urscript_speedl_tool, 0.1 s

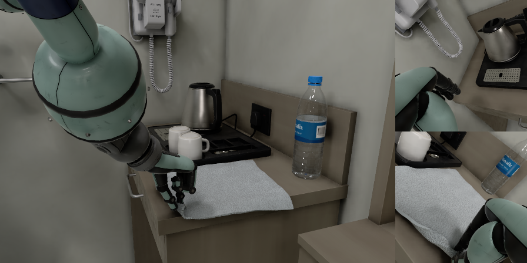R -43 306 558, 10 99 9, 77 -13 63, 0, tips 13 37 125, 16 54 126, 6 45 63, -10 44 55. L -338 43 913, 0 100 0, -44 0 -90, 96, tips 15 12 123, 21 -106 124, 4 -106 125, -13 -107 122. Camera 1135, 0 27 96, 100 0 0

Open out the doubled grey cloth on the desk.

speedl(in_tool([-0.002, 0.005, 0.001, 0.00, 0.00, 0.00]), a=5) # right
rq_move(255) # right
set_thumb([0.000, 0.000, 0.000]) # right
set_index([0.000, 0.000, 0.000]) # right
set_middle([0.000, 0.000, 0.000]) # right
set_ring([0.000, 0.000, 0.000]) # right
speedl(in_tool([0.000, 0.000, 0.000, 0.00, 0.00, 0.00]), a=5) # left
rq_move(0) # left
set_thumb([0.000, 0.000, 0.000]) # left
set_index([0.000, 0.000, 0.000]) # left
set_middle([0.000, 0.000, 0.000]) # left
set_ring([0.000, 0.000, 0.000]) # left
